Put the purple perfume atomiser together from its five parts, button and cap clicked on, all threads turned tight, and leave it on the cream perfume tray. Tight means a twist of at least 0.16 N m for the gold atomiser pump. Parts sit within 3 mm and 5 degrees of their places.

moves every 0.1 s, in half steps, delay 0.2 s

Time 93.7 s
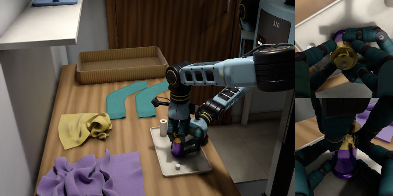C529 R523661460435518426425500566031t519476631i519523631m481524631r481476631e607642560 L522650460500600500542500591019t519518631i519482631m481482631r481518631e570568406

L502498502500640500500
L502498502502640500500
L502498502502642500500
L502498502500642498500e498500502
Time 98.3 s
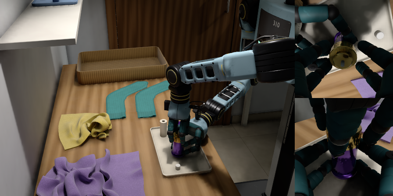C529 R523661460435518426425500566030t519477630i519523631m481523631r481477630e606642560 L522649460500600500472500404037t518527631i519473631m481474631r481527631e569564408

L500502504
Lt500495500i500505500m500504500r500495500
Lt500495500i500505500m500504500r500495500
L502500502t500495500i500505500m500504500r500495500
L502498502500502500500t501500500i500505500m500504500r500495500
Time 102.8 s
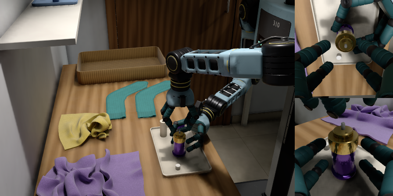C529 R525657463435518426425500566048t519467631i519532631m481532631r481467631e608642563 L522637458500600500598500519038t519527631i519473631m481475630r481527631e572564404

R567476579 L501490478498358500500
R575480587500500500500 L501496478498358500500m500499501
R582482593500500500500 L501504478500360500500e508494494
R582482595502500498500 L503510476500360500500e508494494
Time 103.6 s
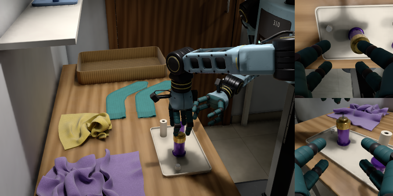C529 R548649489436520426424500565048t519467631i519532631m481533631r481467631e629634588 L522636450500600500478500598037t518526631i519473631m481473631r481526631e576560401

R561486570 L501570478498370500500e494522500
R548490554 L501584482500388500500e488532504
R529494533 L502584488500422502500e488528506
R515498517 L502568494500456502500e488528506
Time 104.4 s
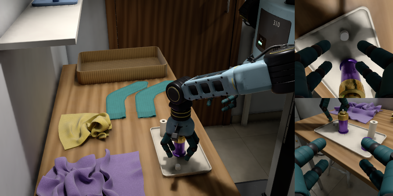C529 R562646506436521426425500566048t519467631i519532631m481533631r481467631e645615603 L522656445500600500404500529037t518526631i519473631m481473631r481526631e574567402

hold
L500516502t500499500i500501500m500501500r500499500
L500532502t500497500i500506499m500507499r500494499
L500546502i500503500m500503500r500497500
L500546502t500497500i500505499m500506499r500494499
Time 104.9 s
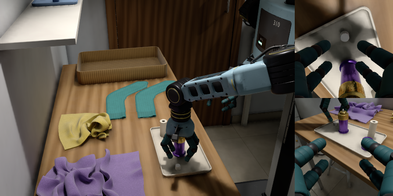C529 R562646506436521426425500566048t519467631i519532631m481533631r481467631e645616603 L522658445500600500404500528036t518526631i519474631m481474631r481526631e574568402

L502532500t500501500i500499500m500501500r500499500
L502516500500500502500t500499500i500500501m500499500r500501500
hold
Lt500499500
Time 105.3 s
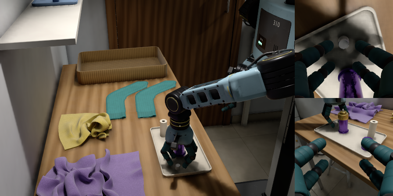C529 R562646506436521426425500566048t519467631i519532631m481533631r481467631e645616603 L521664445501600500404501529029t518523631i519478630m481479631r481521631e572571403

hold
hold
L502500502t500496500i500506499m500505500r500495500
L502502502
Lt500496500i500506500m500505500
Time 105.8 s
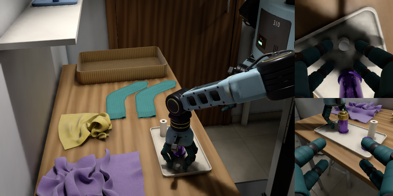C529 R562646506436521426425500566048t519467631i519532631m481533631r481467631e645616603 L521665445500600500404500529029t518523631i519477632m481477631r481523631e572571403

Lt500496500i500505500m500505500r500495500
Lt500496500i500505500m500505500r500496500
Lt500496500i500505500m500505500r500495500
Lt500496500i500505500m500505500r500495500
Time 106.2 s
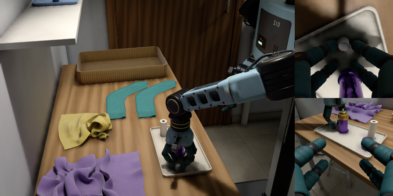C529 R562646506436521426425500566048t519467631i519532631m481533631r481467631e645616603 L521665445500600500404500529015t518516631i519485631m481484631r481516631e572571403

Lt500501500i500500499m500505500
Lt500501500i500500499m500505500r500495500
Lm500505500r500495500
Lm500505500
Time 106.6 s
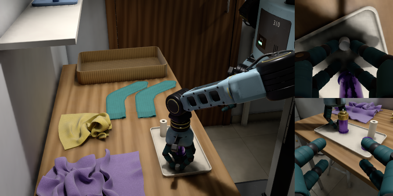C529 R562646506436521426425500566048t519467631i519532631m481533631r481467631e645616603 L521665445500600500404500529014t518516631i519486631m481490631r481511631e572571403

Lm500505500r500495500
Lt500499500i500501500m500501500r500499500
Lt500494498i500508497m500507496r500493496
Lt500489496i500515494m500514492r500486492
L502496500t500487494i500519491m500518489r500482490
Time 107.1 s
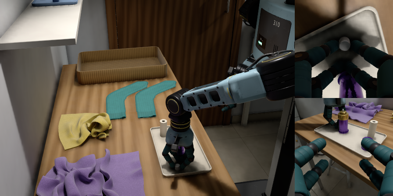C529 R562646506436521426425500566048t519467631i519532631m481533631r481467631e645616603 L521665445500600500404500529014t518516631i519486631m481494632r481508631e572571403

L502482500t500489495m500517491
L502460500t500489496m500517491
L502430502
L502406506t500493498i500513495m500511495r500489495
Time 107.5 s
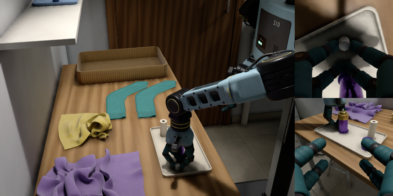C529 R562646506436521426425500566048t519467631i519532631m481533631r481467631e645616603 L521664445500600500404500529010t518513630i519487630m481495630r481506630e573570403

L507390524500508500500t500492497i500515494m500513493r500487493
L512390546500518498500t500490496i500517493m500515492r500485492e504450506
L517412573500530498500t500489495i500518491m500517490r500483491e489456522
L519440589500538498500e473464539
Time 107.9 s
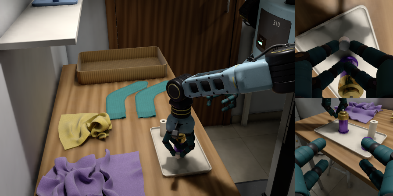C529 R562646506436521426425500566048t519467631i519532631m481533631r481467631e645616603 L522649447499600500405499530010t518514630i519488630m481495630r481506630e576563401

L519472585500534498500e469484539
L517494567500526500500t500491497i500515493m500514493r500486493
L512504542500516500500t500492497i500513494m500512494r500488494
Lt500496499i500508497m500506497r500493497
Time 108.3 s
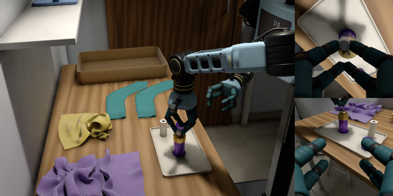C529 R562646506436521426425500566048t519467631i519532631m481533631r481467631e645616603 L524640459500600500411500546009t518513630i519488630m481495630r481506630e572559406

Lm500507497
hold
Li500508497
hold
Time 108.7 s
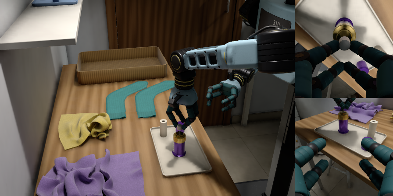C529 R562646506436521426425500566048t519467631i519532631m481533631r481467631e645616603 L525640464500600500415500552011t518514631i519487630m481495630r481506630e570559408

hold
hold
L502498498
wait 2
L502500500
hold
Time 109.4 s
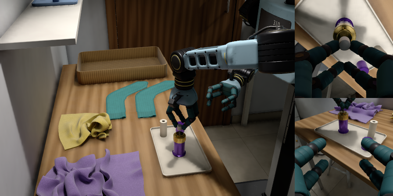C529 R562646506436521426425500566048t519467631i519532631m481533631r481467631e645616603 L525640464500600500415500552011t518514631i519487630m481494630r481506630e570559408

hold
L502508502
L502516504
L502524504
L502526502
L502524500
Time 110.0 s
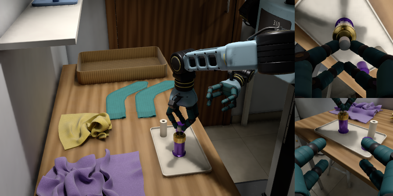C529 R562646506436521426425500566048t519467631i519532631m481533631r481467631e645616603 L525642464500600500415500552011t518514631i519487630m481494630r481506630e570559408

L502522500
Li500509496m500508496
Lt500494498i500511496m500510495r500490496
L502502500t500493498i500513495m500512494r500488495
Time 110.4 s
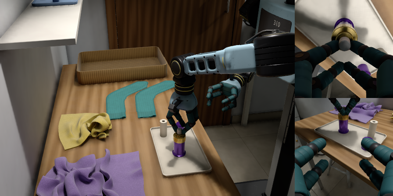C529 R562646506436521426425500566048t519467631i519532631m481533631r481467631e645616603 L526645464500600500415500552010t518514630i519488630m481494630r481506630e569561409

L502494498t500492497i500515494m500514493r500486493
L502488500t500490497i500516493m500516492r500485492
L502484500t500489496i500518492m500517491r500483491
L502484500t500493497i500512495m500512494r500489494
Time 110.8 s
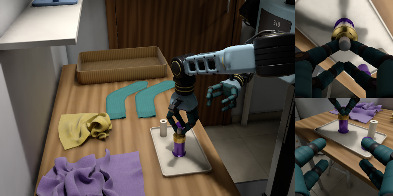C529 R562646506436521426425500566048t519467631i519532631m481533631r481467631e645616603 L526645464500600500415500552009t518514630i519488630m481495630r481506630e569561409

Lt500497499i500507498m500507497r500494497
hold
Lt500496499r500493497
hold
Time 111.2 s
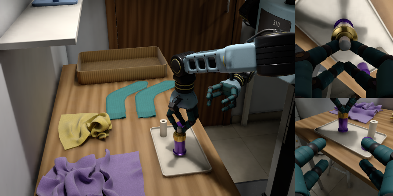C529 R562646506436521426425500566048t519467631i519532631m481533631r481467631e645616603 L526643464500600500415500552010t518514631i519488630m481495630r481507630e570561408

hold
hold
hold
L502502502
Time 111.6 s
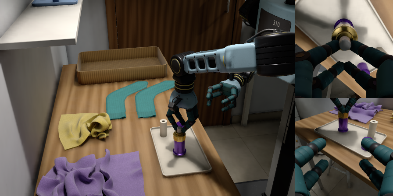C529 R562646506436521426425500566048t519467631i519532631m481533631r481467631e645616603 L526643464500600500415500552010t518514631i519488631m481495630r481507630e570561408

L502506502
L502510500
L502510500
hold
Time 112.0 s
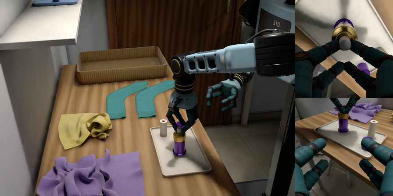C529 R562646506436521426425500566048t519467631i519532631m481533631r481467631e645616603 L526644464500600500415500552010t518514631i519488631m481495630r481507630e570561408

hold
L502502500
hold
hold
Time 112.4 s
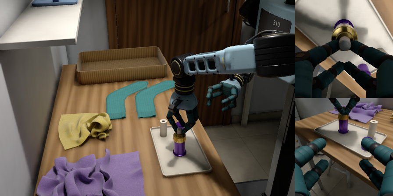C529 R562646506436521426425500566048t519467631i519532631m481533631r481467631e645616603 L526645464500600500415500552010t518514631i519488631m481495630r481507630e569561408

L502500500t500498499i500504498m500504498r500496498
L502496500t500499500i500499500m500499500r500499500
L502484506t500502500i500498500m500498500r500502500
L503470516t500504500i500496500m500496500r500504500
L504466544t500511500i500490500m500485500r500514500
L505472576i500490500m500485500r500515500
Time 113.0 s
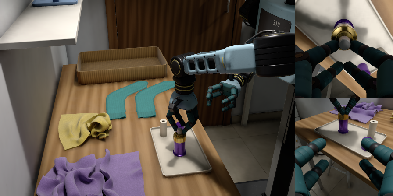C529 R562646506436521426425500566048t519467631i519532631m481533631r481467631e645616603 L526644465500600500415500552013t518516631i519486631m481493631r481508631e569561409

L504492606t500504500i500493500m500488500e457496572
L505516620i500497500m500494500r500506500e449506590
L504544612t500499500m500497500e452520594
L506564594
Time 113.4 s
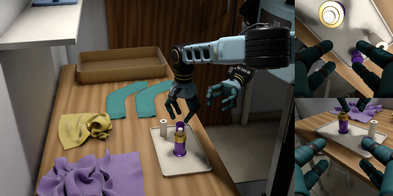C529 R562646506436521426425500566048t519467631i519532631m481533631r481467631e645616603 L526640477500600500415500552032t518524631i519477631m481478631r481522631e566559415

L506568562
L505560534
L503538514
hold
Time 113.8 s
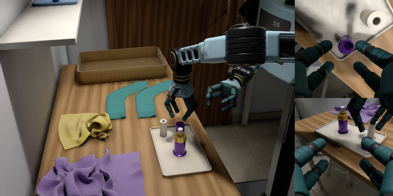C529 R562646506436521426425500566048t519467631i519532631m481533631r481467631e645616603 L526650492501600499415501552031t518524631i519476631m481476631r481523631e558563429

L502506500
hold
hold
hold
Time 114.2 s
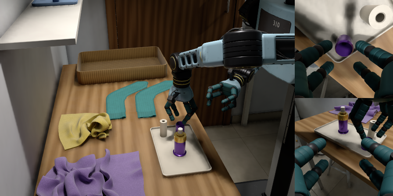C529 R562646506436521426425500566048t519467631i519532631m481533631r481467631e645616603 L527653493500600500415500552031t518524631i519476631m481476631r481523631e557566431

L502514500
L502530502
L502544502
L500544502
L502532500
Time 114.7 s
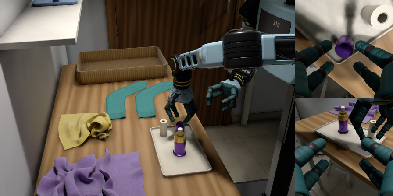C529 R562646506436521426425500566048t519467631i519532631m481533631r481467631e645616603 L527656493500600500415500552031t518524631i519476631m481476631r481523631e557567432

L502516500
hold
hold
hold
